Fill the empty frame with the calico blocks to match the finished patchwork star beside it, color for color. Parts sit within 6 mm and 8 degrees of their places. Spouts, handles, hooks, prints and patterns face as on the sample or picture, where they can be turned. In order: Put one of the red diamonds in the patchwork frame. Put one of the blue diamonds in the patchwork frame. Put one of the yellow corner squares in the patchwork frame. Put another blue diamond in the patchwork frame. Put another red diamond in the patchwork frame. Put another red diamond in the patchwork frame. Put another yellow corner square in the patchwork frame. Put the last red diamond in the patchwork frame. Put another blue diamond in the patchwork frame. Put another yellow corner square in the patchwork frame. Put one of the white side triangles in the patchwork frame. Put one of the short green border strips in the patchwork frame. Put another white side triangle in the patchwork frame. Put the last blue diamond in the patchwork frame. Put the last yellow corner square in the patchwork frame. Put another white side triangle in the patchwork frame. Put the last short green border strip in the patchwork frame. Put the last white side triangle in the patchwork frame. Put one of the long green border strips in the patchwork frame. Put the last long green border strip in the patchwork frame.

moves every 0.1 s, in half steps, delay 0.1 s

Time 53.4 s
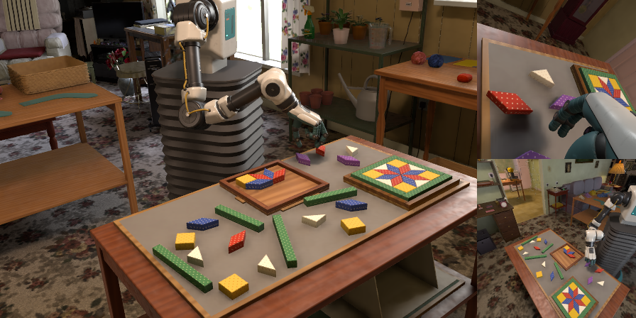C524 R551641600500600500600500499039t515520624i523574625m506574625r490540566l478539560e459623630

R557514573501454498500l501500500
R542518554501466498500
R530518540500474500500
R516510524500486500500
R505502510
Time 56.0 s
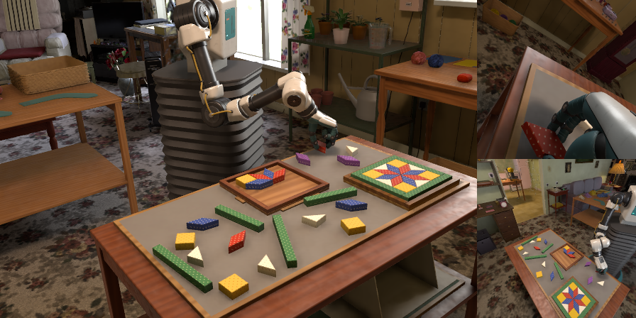C524 R563649615500600501595500532023t514529624i524569625m506564624r490540561l479540555e477626644

R488454484500518500500l500500498
R481460472500532500500
R476472462500542500500t502509498r500501498l500501498
R470480454499550502500
R467484449499556502500
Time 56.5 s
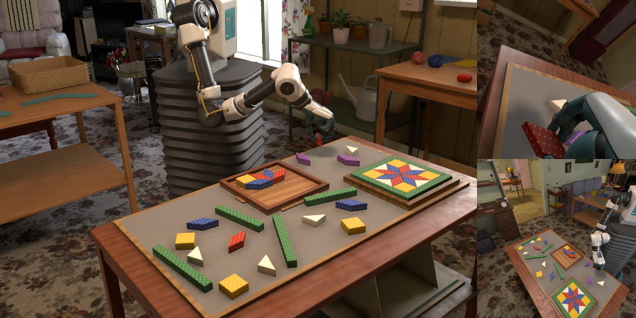C524 R559641609500600500600500510023t514528624i524569625m506564624r490540558l479541552e474626641

R466486446500560500500r499501499l500501499
R468490447498560499500
R467492449498558499500
R468492447500558500500r500502499
R466494446500558500500
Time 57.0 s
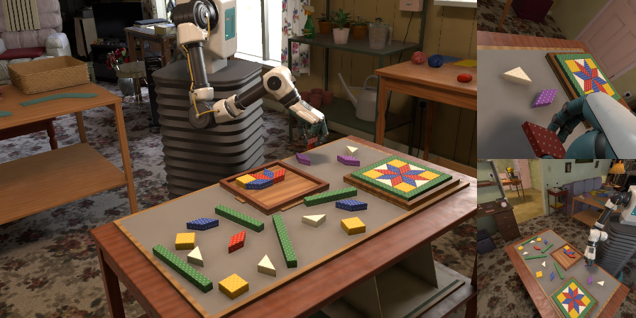C524 R551639595500600500592500461023t515528624i524569625m506564624r490541556l478542551e467626638

R466494446499560502500
R466496446499560502500
R468496447498560501500
R468498447498558499500
R468498447500558500500
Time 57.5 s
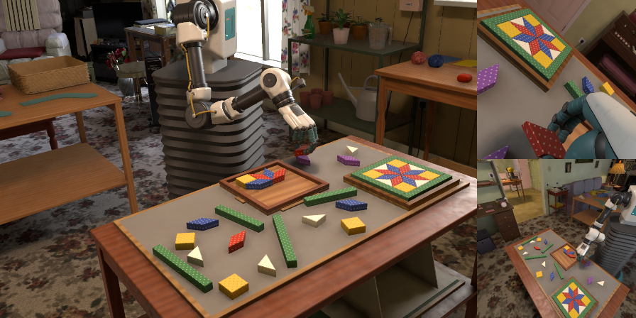C524 R542638581500600500561500421023t515528624i524569625m506564624r490543556l478542551e464625635

R466498446500558500500
R466500446499558502500
R467504449499558502500
R468504447500560500500
R466506446498560499500
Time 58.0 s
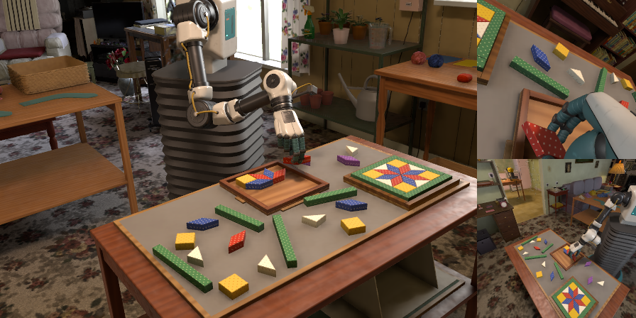C524 R534639567500600501516501401023t515528624i524569625m506564624r490543556l478542551e466623630

R466506446498558501500
R471508452499552502500
R475508457500546500500
R480510469500536500500
R485510481500524500500
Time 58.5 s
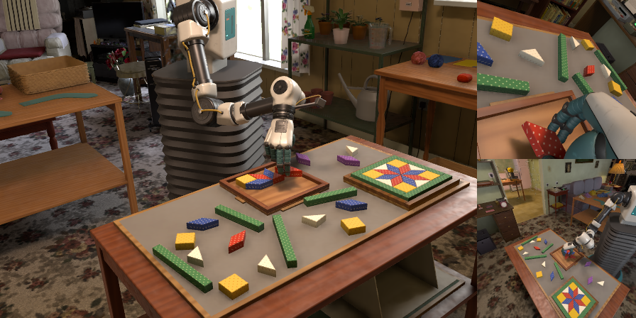C524 R527642555500600500471500404023t515528624i524569625m506564624r490543556l478542551e471619624

R492506491499514502500
R497500497
R499496502498500499500
hold
hold
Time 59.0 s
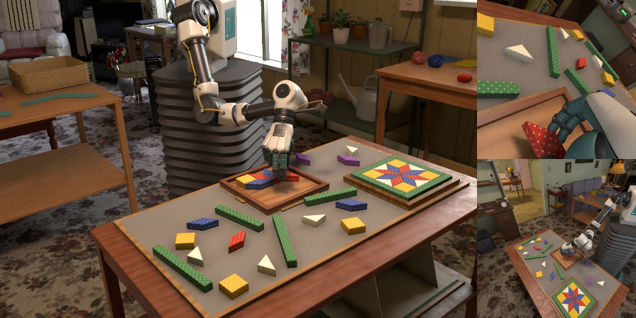C524 R525644552500600500463500407023t515528624i524569625m506564624r490543556l478542551e473618623

hold
R501506502500502500500
R503514505500504500500
R503522505500504500500
R501524504
R498522501
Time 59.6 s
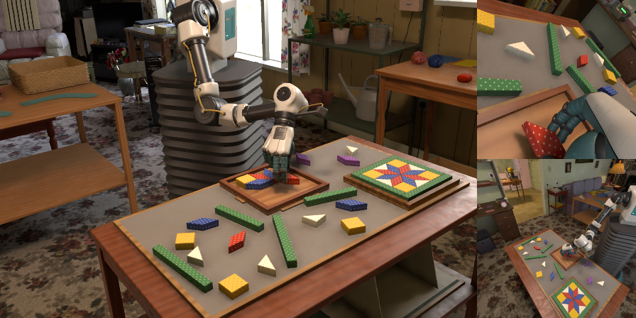C524 R526647553500600500462500408023t515528624i524569625m506564624r490543556l478542551e473619624

R496516501
R496506501
hold
hold
hold
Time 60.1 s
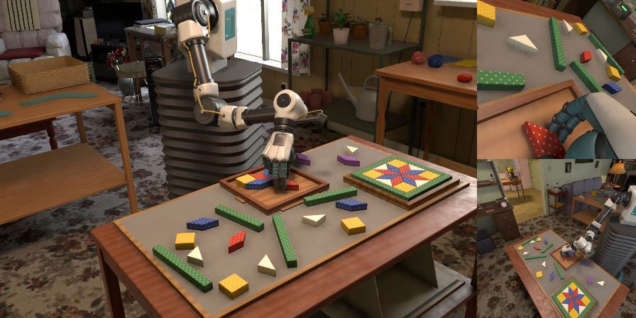C524 R526651553500600500461500408023t515528624i524569625m506564624r490543556l478542551e473619625

R498496501t501504499i499495499
R498498501t499500500i500499500m500499500
Rt500498500i500502500m500502500
Rt500496500i500505500m500505500
R499492502
R499484502t500497500i500502500m500504500r500499501l500500501
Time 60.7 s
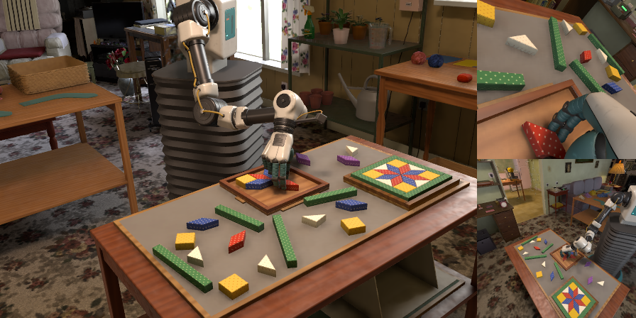C524 R525651552500600500461500408029t514525624i524572625m506567624r490543556l478542551e473619625

R499466502t500498500i500498500m500503501r500498504l500498504
R499454504i500498500m500503501r500499504l500499503
R499462504t501498500r500499507l501498505
Rr500499505l500500503
R499494502r500500504l500500503
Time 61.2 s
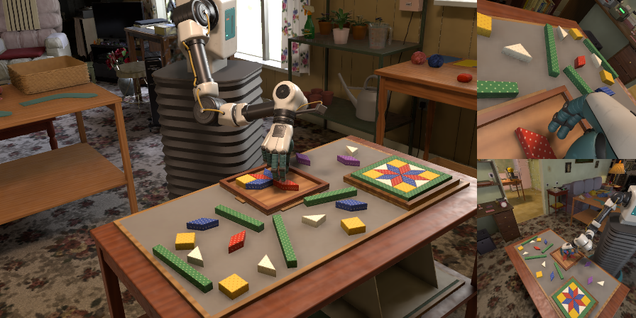C524 R525644553500600500461500408034t515522624i524572625m506571625r490541562l478540555e473618623

Rm500501500r500500502l500500502
Rr500500502
B500499500
Rl501500501 B498494500
B496487500
Rr500500501 B493480500
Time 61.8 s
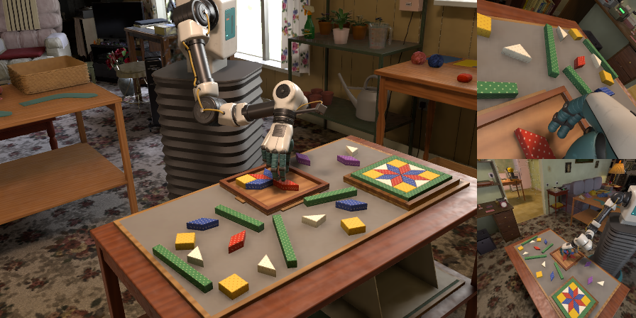C524 R525644552500600500461500408035t515522624i524572625m506572625r490541565l478540558e472618622

Rl500499501 B491473499
B490467499
B488462499
B487459500
B486456500
